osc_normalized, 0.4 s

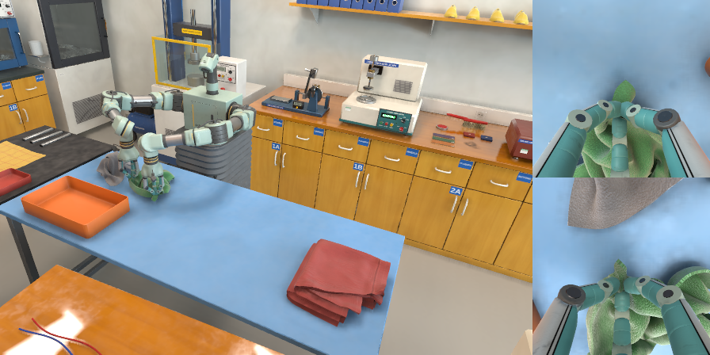R 531 -129 59, 0 0 -100, -85 52 0, 4, tips 0 -10 147, 9 6 147, -8 6 147. L 582 53 52, 0 0 -100, 97 -26 0, 1, tips 0 5 146, 5 -2 146, -11 -9 146. Base. Camera 1631 1059 940, -79 -35 -50, -44 90 5

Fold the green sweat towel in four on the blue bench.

[-0.005, -0.002, 0.244, 0.001, 0.001, 0.217, 0.39, 0.000, 0.000, 0.000, 0.000, 0.000, 0.000, 0.000, 0.000, 0.000, -0.046, 0.026, 0.244, 0.000, 0.000, 0.000, 0.38, 0.000, 0.000, 0.000, 0.000, 0.000, 0.000, 0.000, 0.000, 0.000, 0.000, 0.000, 0.000]
